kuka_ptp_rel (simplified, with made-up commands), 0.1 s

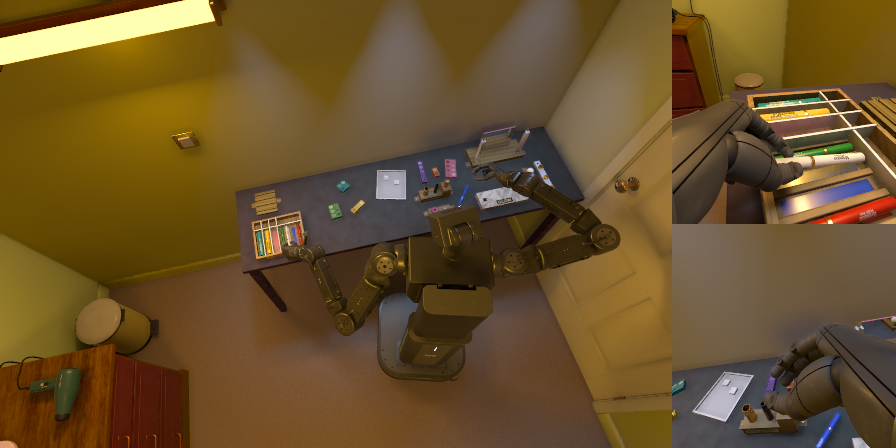R joints 102 79 -90 132 89 -35 78, 450 -140 267, 0 82 -58, 100 0 0, 14, tips 13 26 104, 20 52 105, 5 52 106, -9 33 56, -18 33 50. L joints -40 20 60 128 14 -68 97, 231 620 49, 66 23 -71, 33 -94 1, 0, tips 15 -31 104, 13 -50 105, 5 -36 57, -8 -35 50, -18 -34 46. Torso joints 622. Base. Camera -444 238 1586, 45 11 -89, 7 -99 -8

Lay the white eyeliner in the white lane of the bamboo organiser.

R: GRIP(14.0)
L: PTP_REL {A1 0.21, A2 -0.28, A3 -0.39, A4 -0.46, A5 -0.41, A6 0.59, A7 -0.08}
